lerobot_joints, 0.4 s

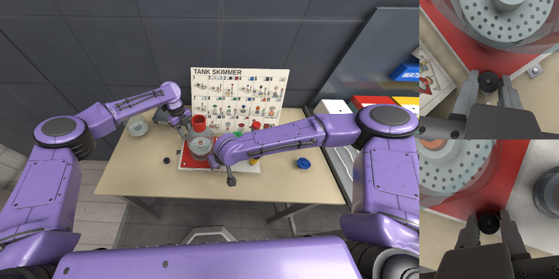R joints 99 35 68 126 -90 -77 94, 410 -47 823, 28 13 -95, 41 -91 0, 30. L joints 92 21 74 64 -35 -95 -73, 562 81 825, -24 -20 -95, -64 77 0, 30. Torso joints 681. Base. Head -3 54. Camera 123 -3 1387, 59 -3 -81, -5 -100 0
{"right_j1.pos": 99.5, "right_j2.pos": 35.2, "right_j3.pos": 67.8, "right_j4.pos": 126.1, "right_j5.pos": -89.9, "right_j6.pos": -77.3, "right_j7.pos": 94.5, "right_grip.pos": 32, "left_j1.pos": 91.8, "left_j2.pos": 20.5, "left_j3.pos": 73.5, "left_j4.pos": 64.4, "left_j5.pos": -34.6, "left_j6.pos": -95.1, "left_j7.pos": -72.8, "left_grip.pos": 32, "t1.pos": 681.0, "forward.pos": 0.0, "left.pos": 0.0, "turn_left.pos": 0.0, "pan.pos": -2.9, "tilt.pos": 54.0}

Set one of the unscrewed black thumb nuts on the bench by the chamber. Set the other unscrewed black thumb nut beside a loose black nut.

{"right_j1.pos": 99.5, "right_j2.pos": 35.2, "right_j3.pos": 67.7, "right_j4.pos": 126.0, "right_j5.pos": -89.9, "right_j6.pos": -77.2, "right_j7.pos": 94.4, "right_grip.pos": 0, "left_j1.pos": 91.9, "left_j2.pos": 20.4, "left_j3.pos": 73.5, "left_j4.pos": 64.3, "left_j5.pos": -34.5, "left_j6.pos": -95.2, "left_j7.pos": -72.7, "left_grip.pos": 0, "t1.pos": 681.0, "forward.pos": 0.0, "left.pos": 0.0, "turn_left.pos": 0.0, "pan.pos": -2.9, "tilt.pos": 54.0}
